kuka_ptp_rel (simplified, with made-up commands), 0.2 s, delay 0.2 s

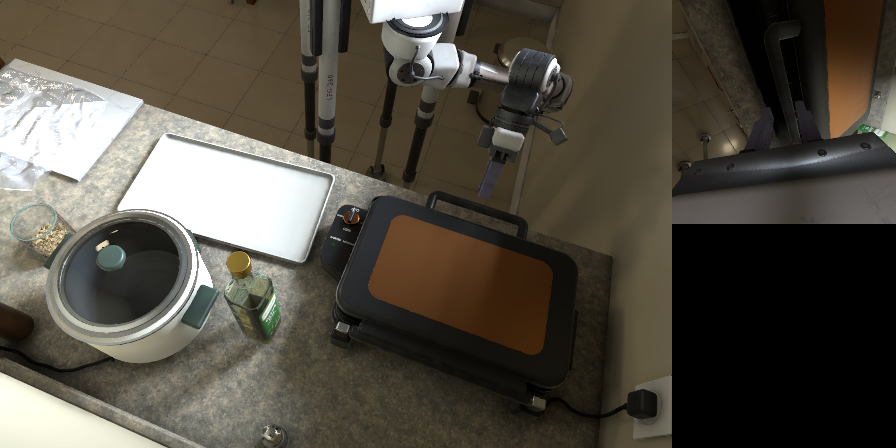R joints -78 73 48 139 85 95 69, 606 41 1036, 51 -34 -79, 65 -45 61, 32. Torso joints 575. Base. Camera 1008 -377 1756, -47 14 -87, 24 97 3

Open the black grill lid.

PTP_REL {A1 0.56, A2 -0.63, A3 1.67, A4 0.04, A5 1.93, A6 -0.60, A7 0.03}
GRIP(29.2)
